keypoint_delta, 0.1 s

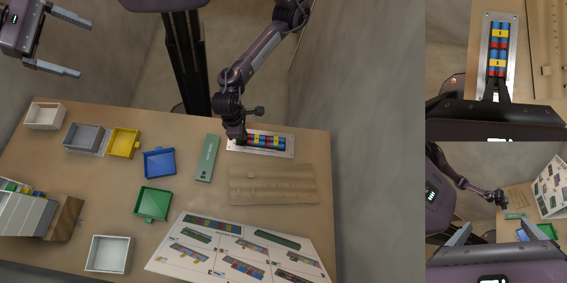R -304 357 380, 81 59 3, -10 19 -98, 110. L 79 758 352, 33 94 -5, -16 0 -99, 9. Base. Camera 806, -4 92 40, 100 5 0

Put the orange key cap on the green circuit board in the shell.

R500500500500500501500500501 L502506500501500504500500495 B500500500
